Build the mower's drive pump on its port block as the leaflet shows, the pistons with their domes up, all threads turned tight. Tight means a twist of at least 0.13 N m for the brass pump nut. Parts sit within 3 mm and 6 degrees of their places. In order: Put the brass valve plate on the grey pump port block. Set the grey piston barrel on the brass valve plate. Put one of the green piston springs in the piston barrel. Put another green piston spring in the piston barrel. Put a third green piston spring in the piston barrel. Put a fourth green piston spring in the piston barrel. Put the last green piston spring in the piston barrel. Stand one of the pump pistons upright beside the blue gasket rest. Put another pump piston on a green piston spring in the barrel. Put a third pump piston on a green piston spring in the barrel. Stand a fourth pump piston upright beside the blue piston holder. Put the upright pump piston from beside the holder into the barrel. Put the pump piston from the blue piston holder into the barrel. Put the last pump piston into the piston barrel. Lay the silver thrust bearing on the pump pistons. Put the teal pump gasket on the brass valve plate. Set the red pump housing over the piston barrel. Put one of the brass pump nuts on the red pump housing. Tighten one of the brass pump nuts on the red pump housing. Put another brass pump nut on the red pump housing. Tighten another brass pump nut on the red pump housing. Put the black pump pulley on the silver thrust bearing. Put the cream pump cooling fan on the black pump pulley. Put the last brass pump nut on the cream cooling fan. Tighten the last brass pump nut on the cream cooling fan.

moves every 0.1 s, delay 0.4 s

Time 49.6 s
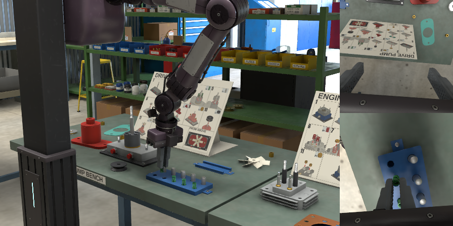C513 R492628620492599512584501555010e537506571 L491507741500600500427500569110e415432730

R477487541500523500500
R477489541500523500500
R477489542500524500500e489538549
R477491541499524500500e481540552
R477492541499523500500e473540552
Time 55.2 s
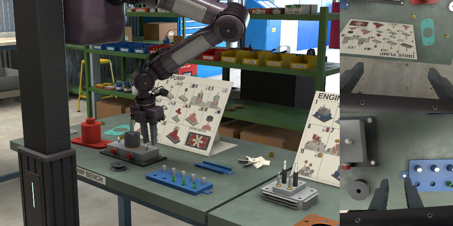C513 R486617632509599510575500433026e542510586 L492508741500600500427500569110e415431730

R517512471501506499500e489490481
R510507483500504500500e494494490
R504503492e497498496
hold
hold
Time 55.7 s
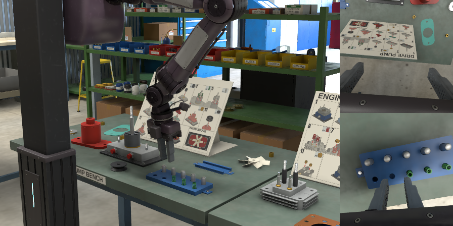C513 R500625609511599509563500422026e533500563 L491507740500600500427500569110e415431731

hold
hold
hold
R498500500
hold
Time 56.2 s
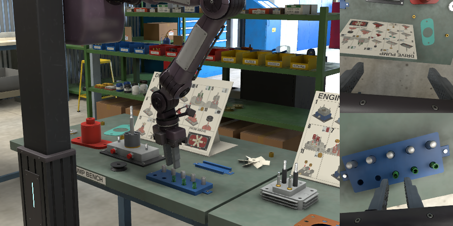C513 R502626606511599508561500421026e532499562 L491507741500600500427500569110e415431730

R498500500
hold
R498499500
hold
R499501500
R499505500
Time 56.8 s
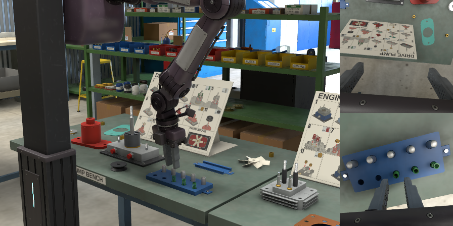C513 R502626606511599508561500421026e532499562 L491507741500600500427500569110e415431730

R498510500
R498516500
R499518500
R499515500
R498511500
R498506500
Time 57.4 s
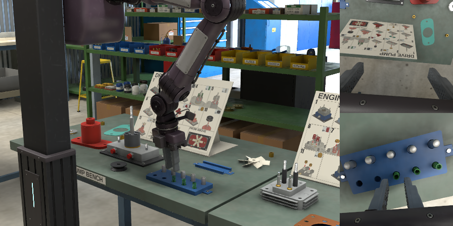C513 R501631606511599508561500421026e533503564 L491507741500600500427500569110e415431730

R499502500
hold
hold
R499499500500500500474
hold
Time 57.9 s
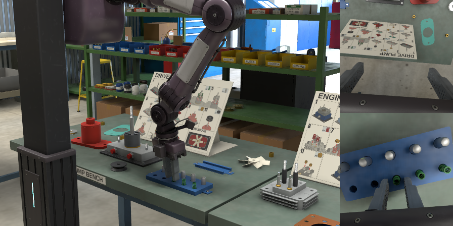C513 R501636606511599508561500421026e534508567 L491507741500600500427500569110e415431730

hold
hold
hold
hold
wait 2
R498496500
